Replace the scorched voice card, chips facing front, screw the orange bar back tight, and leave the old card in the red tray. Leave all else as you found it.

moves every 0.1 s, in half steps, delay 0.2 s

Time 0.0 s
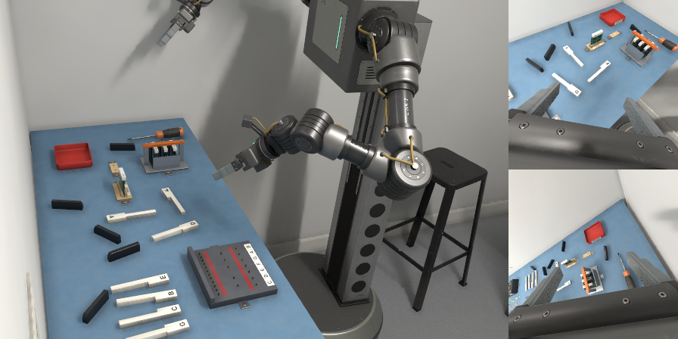C530 R431637678442568455474537589110e488545671 L494677550430566528544508590110e598649511

hold
B500500503
B500500510
B500500521
L501500499 B500500533
R501498496 L503500497 B500500543
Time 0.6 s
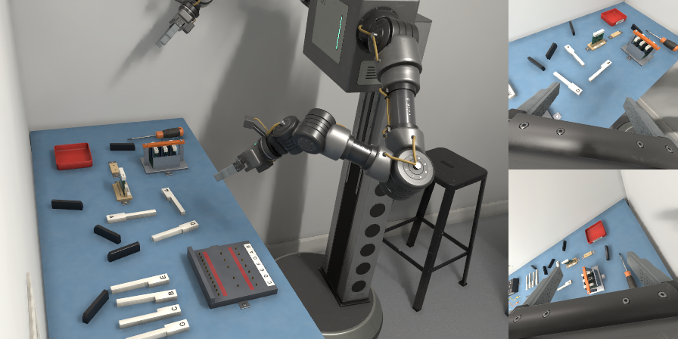C530 R431637675442568454472537589110e488545670 L496677549430566526542509590110e599649511

B500500551
R501498496 L503500497 B500500559
B500500566
L503500500 B500500572
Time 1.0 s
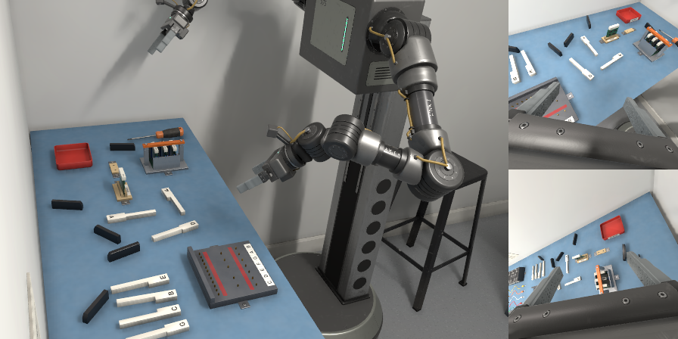C530 R430637653449568447461537584110e487545657 L511677536427566517530508595110e617649512

R501500499 B500500577
B500500580
B500500582
B500500581
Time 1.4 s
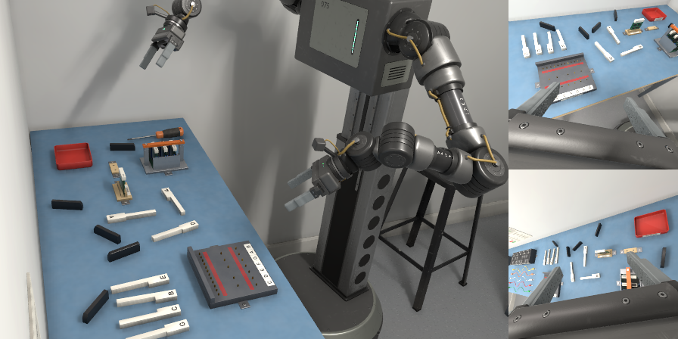C530 R434637617462568437443537574110e489545635 L539678521425566501509508599110e646649520

B500500581
B500500578
B500500574
B500500569
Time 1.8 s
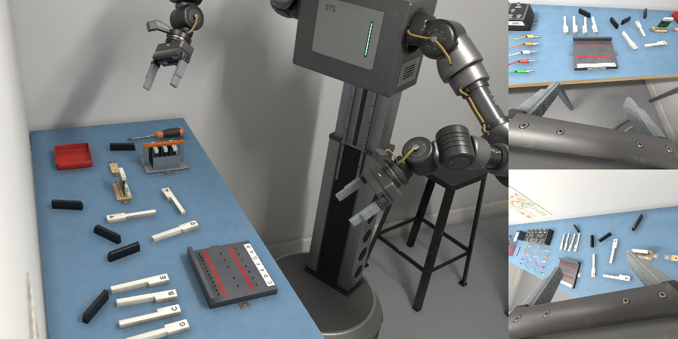C530 R448637579478568430427537558110e497546610 L573678512427566483485508598110e677649536

B500500562
B500500553
R497500503 B500500544
L496498501 B500500536
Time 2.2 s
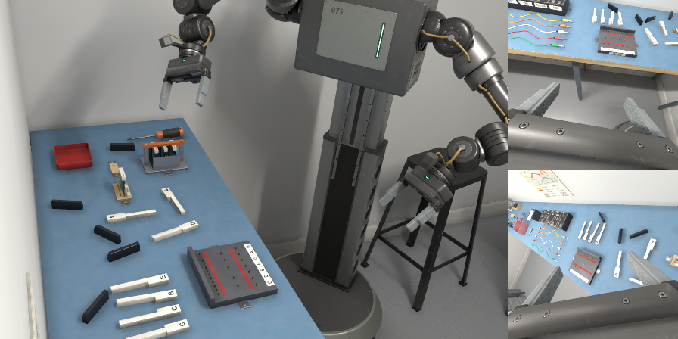C530 R466637552492568427417536543110e508546591 L601678510432566469466508594110e699649556

R496500504 B500500526
B500500514
R497500503 L497500500
hold
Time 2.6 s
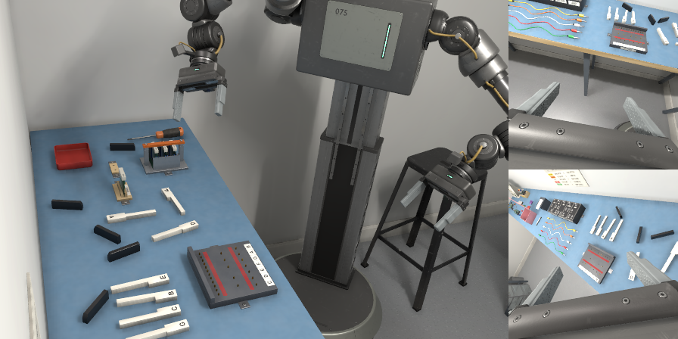C530 R476637540499568426414537535110e516546581 L615677511435566462457508590110e709649568

hold
hold
L500500500
hold
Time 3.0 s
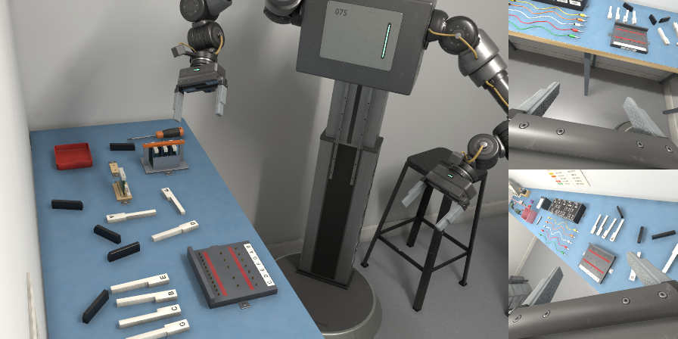C530 R476637540499568426414537535110e516545581 L615677511435566462456508590110e710649568

hold
hold
R507500465486488509500
R517498426472476517500
R525498390456468527500
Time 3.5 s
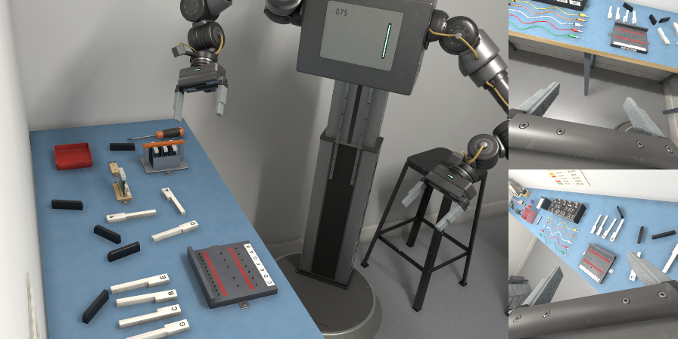C530 R476637540499568426414537535110e516545581 L615677511435566462456508590110e710649568

R529496371448464533500
R531496364443466537500
R532494363439468541500e463590475
R532492366436474544500e476604473
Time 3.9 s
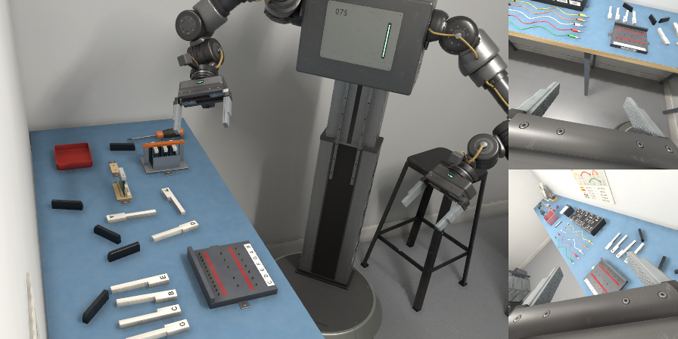C530 R480637521506548412404527509110e512555577 L615677511435566462456508590110e710649568

R529492366436480544500e504622467
R532494368436484544500e513622473
R538494371435486543500e493618487
R532492385439494538500e484610496 Le500500500
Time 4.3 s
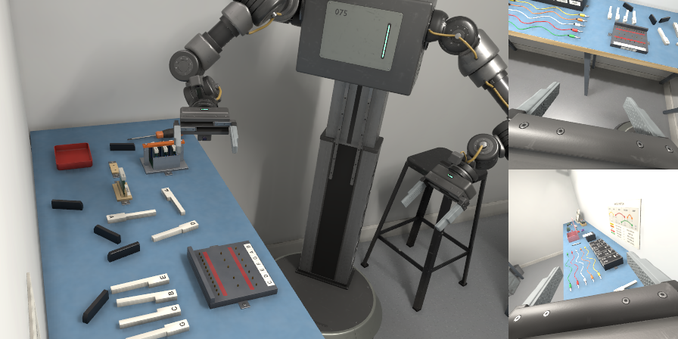C530 R485635495515512402401497485110e508574572 L615677511435566462456509590110e710649568

R524492400445500533500e494610500
R518496419455502528500e506614506
R518492433462504521500e497616514
R511494460476504513500e496582516
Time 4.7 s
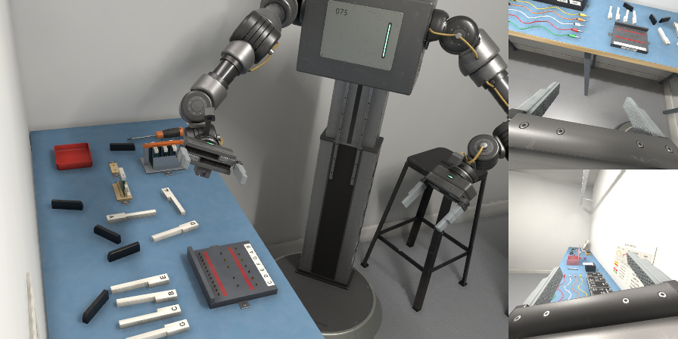C530 R492635471523478405407465486110e507597570 L615678511435566462456508590110e710649568

Re497536508
hold
hold
hold
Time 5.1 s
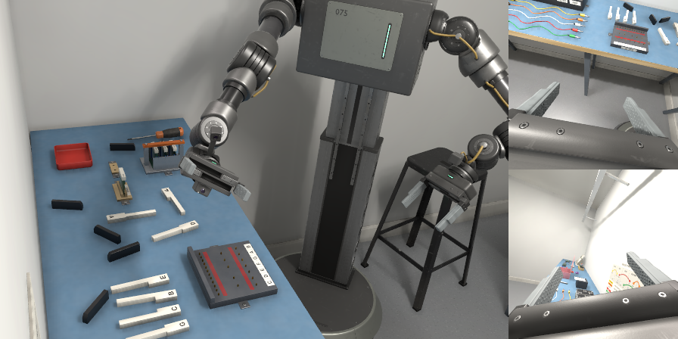C530 R494633462525464410411454494110e506613572 L615678511435566462456508590110e710649568

hold
hold
R500500500500500503500
R497500500501500504500
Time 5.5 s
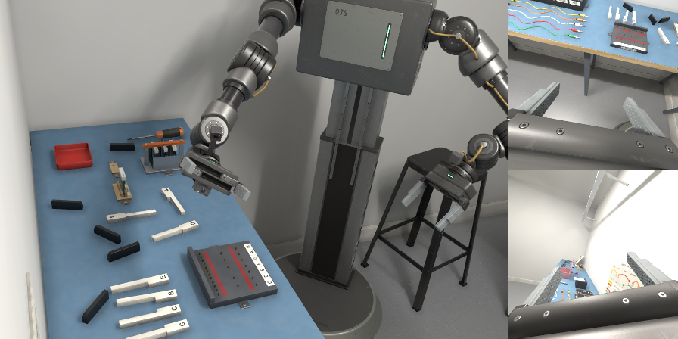C530 R494633462524464410411454495110e506613572 L615677511435566462456508590110e710649568

R496500501501498507500
R494500500503498508500
R493500501503498511500
R492500500503498514500
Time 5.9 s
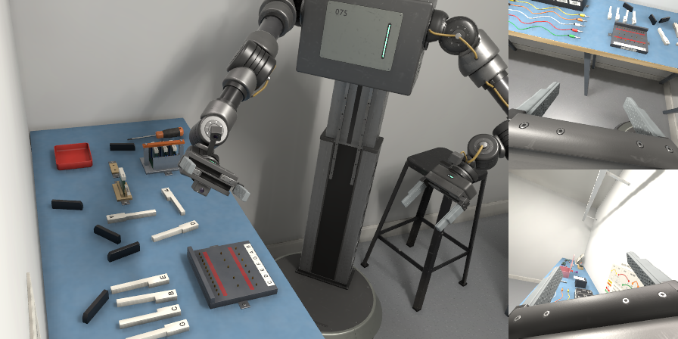C530 R494633462526465410413452494110e506613572 L615677511435566462456508590110e710649568

R492498500504498516500
R490498501504498518500
R489496500504498521500e504490499
R486496500506498523500
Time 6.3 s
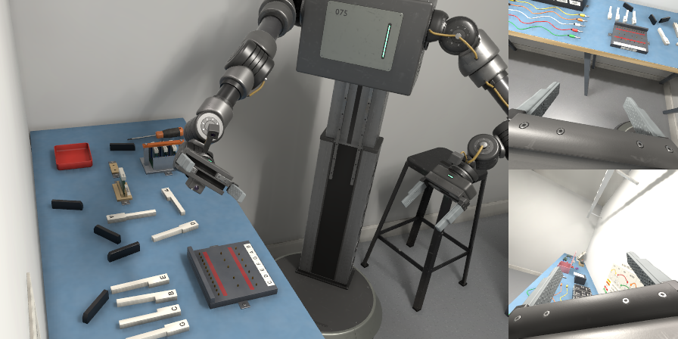C530 R492634462530469410417444492110e505612573 L615677511435566462456508590110e710649568

R487496499504498524500
R486494500506498525500
R484492499506498528500
R482488499506498531500e499486499
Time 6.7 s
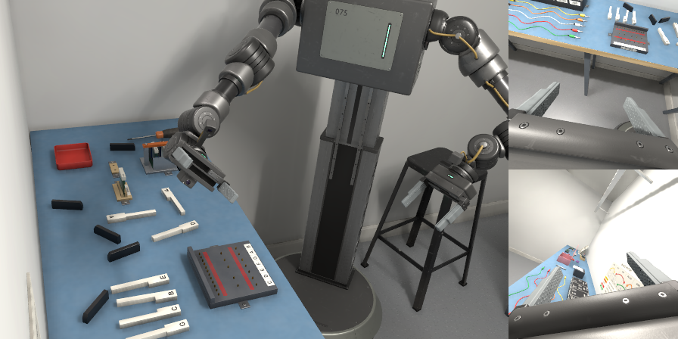C530 R490633462535477409427433489110e504610572 L615677511435566462456508590110e710649568

R483488500507496533500e499490499
R483486500506496534500e501490499
R483484497507498535500e497490497
R482482496506498537500e499490499
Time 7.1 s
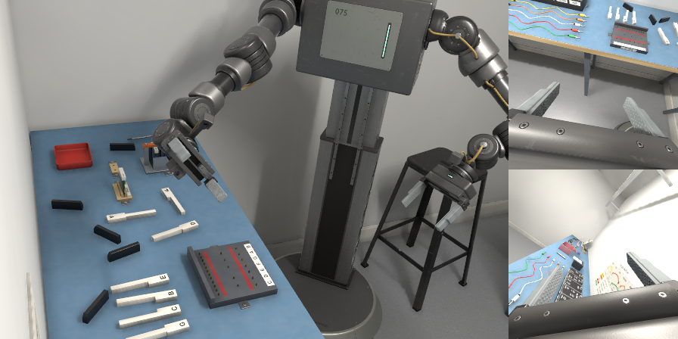C530 R487631462540489409443420484110e504608572 L615677511435566462457508590110e710649568

R482476496507498538500e500488497
R483476497507498541500
R484472496507498544500
R486470494507496544500
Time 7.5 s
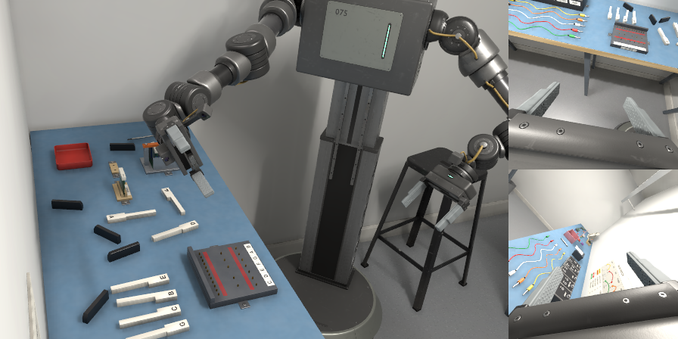C530 R483628461543504410465409479110e503606572 L615677511435566462456508590110e710649568

R487466496507496544500e499484499
R489466494506498545500e507484496
R496462493506498548500e513486496
R497458492506498551500e507486496
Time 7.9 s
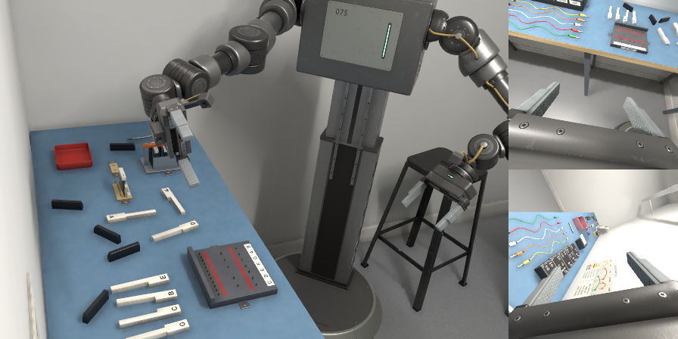C530 R480622460541521411494404474110e503602572 L615677511435566462456508590110e710649568

R501458493506496551500e508482497
R503462492506496551500e508484497
R507454490506496551500e508482497
R511456489506496551500e511482497
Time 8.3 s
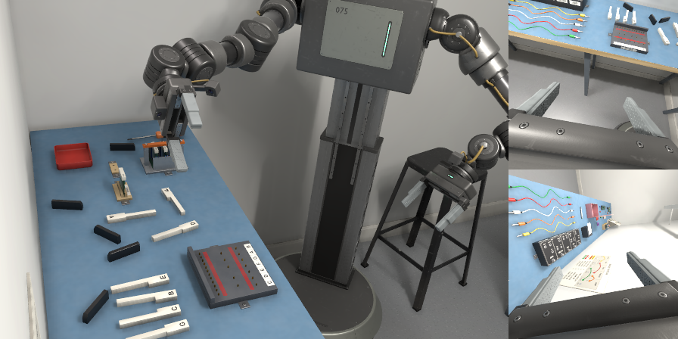C530 R480615459533538413526408470110e505599571 L615678511435566462457508590110e710649569

R517456489504496552500e514486497
R521460490504496555500e518488496
R527462490504496555500e517490497
R530462487504496555500e517488497
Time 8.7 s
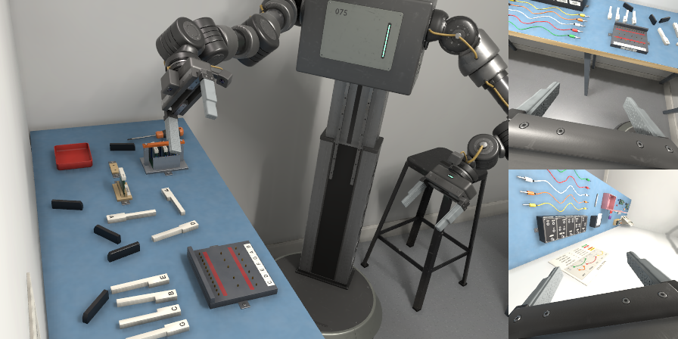C530 R482606457519550416558425468110e506595570 L615677511435566462456508590110e710649568

R533468487503494554500e517490497
R537470489504494555500e517492497
R540474489504494555500e517492497
R541480490504494555500e516494496
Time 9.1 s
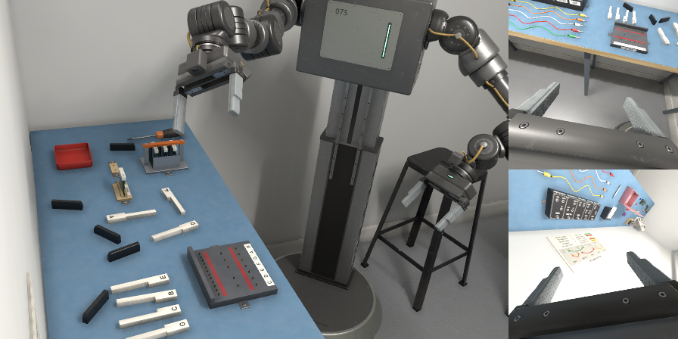C530 R487599454501557418582452468110e510593569 L615678511435566462456508590110e710649568

R542484491504494555500e517496494
R542488491504494555500e517498497
R544494490504494555500e518496496
R542500491504494552500e516498496
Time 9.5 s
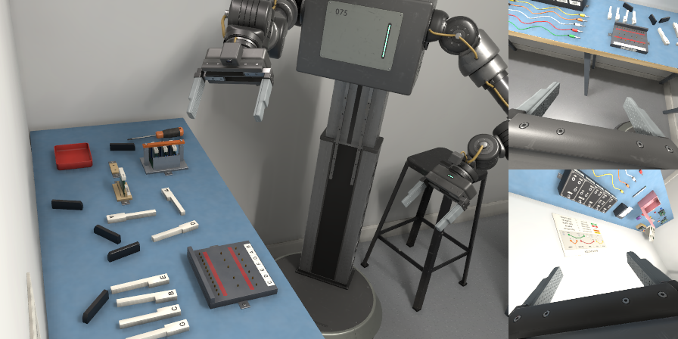C530 R495594452483556419595487471110e513592569 L615677511435566462457508590110e710649568

R541504493504494552500e516502496
R538510493506492554500e517504500
R537512494506492554500e514506497
R533518496506494551500e514506497
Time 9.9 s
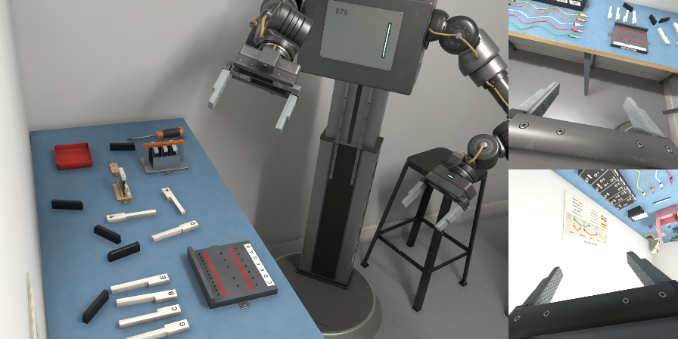C530 R503594451466549420594524475110e516592568 L615678511435566462456508590110e710649568

R528524497506494551500e510508499
R524524496507494549500e513506499
R520526497506494548500e510508499
R517526497507494547500e508508497
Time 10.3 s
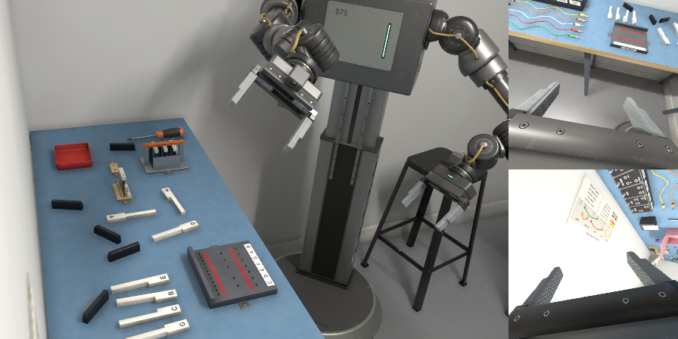C530 R510597450454538420580556480110e519593568 L615677511435566462456508590110e710649568

R511532500507494547500e504510499
R508528500506494545500e501508501
R503532500506496545500e504510499
R499528501506496542500e501506499
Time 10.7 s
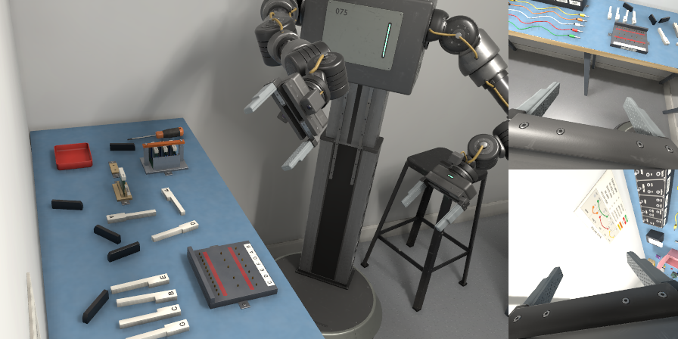C530 R514602449447525419558580486110e521594568 L615677511435566462456508590110e710649568

R496526501507496541500e503506500
R492526503507496538500e499508501
R489524503507498538500e501506499
R487522501506498537500e501506499
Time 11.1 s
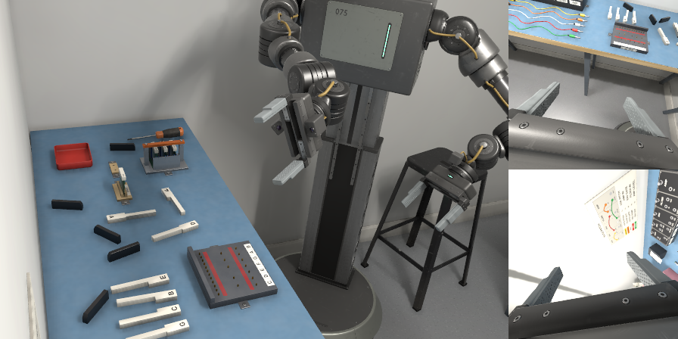C530 R514608449444512418532594491110e522596568 L615678511435566462456508590110e710649568

R486520503506498534500e497506500
R484520504506498531500e497506500
R483516503506498531500e499508501
R482514501504498530500e500504500
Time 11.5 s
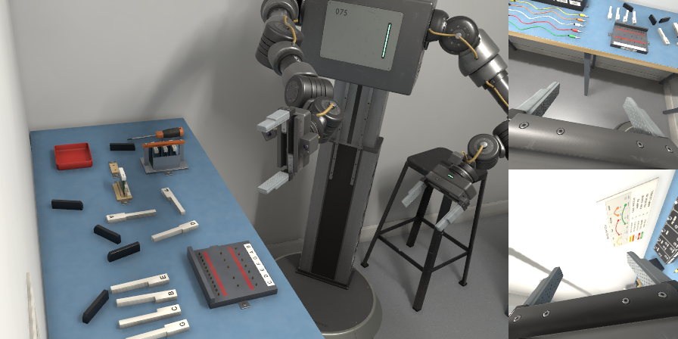C530 R511613449443501418508600496110e522597568 L615677511435566462456508590110e710649568

R483512503504498527500e497502500
R483510503504500524500e497504500
R483508503504500524500e497504500
R483506503504500521500e500500500
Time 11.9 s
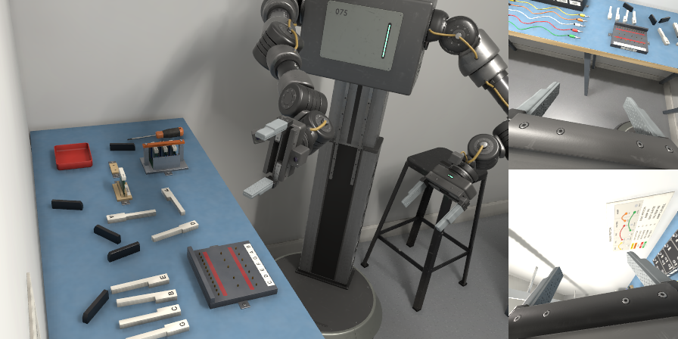C530 R508616450445492417487599499110e521598568 L615677511435566462456508590110e710649568

R484506504503500520500
R486502503503500517500
R487504501503500514500
R487502501501500513500
